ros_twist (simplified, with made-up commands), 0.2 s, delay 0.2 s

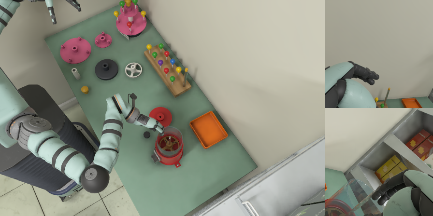R 425 -494 229, 16 -40 -90, 33 -84 43, 25, tips 13 21 104, 18 58 105, 4 59 105. L 405 -27 523, -6 -85 -53, -100 8 -2, 81, tips 13 10 103, 18 -89 104, 3 -89 105. Camera 201 -787 1335, 25 30 -92, 75 -66 0

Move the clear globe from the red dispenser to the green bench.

right_twist: {linear: {x: 0.001, y: 0.000, z: -0.079}, angular: {x: 0.00, y: 0.02, z: 0.00}}
right_gripper: {position: 0.021}
right_thumb: {thumb_x: -0.001, thumb_y: 0.012, thumb_z: -0.003}
right_index: {index_x: 0.000, index_y: -0.012, index_z: -0.002}
right_middle: {middle_x: 0.000, middle_y: 0.000, middle_z: 0.000}
left_twist: {linear: {x: 0.000, y: 0.000, z: 0.000}, angular: {x: 0.00, y: 0.00, z: 0.00}}
left_gripper: {position: 0.081}
left_thumb: {thumb_x: 0.000, thumb_y: 0.000, thumb_z: 0.000}
left_index: {index_x: 0.000, index_y: 0.000, index_z: 0.000}
left_middle: {middle_x: 0.000, middle_y: 0.000, middle_z: 0.000}
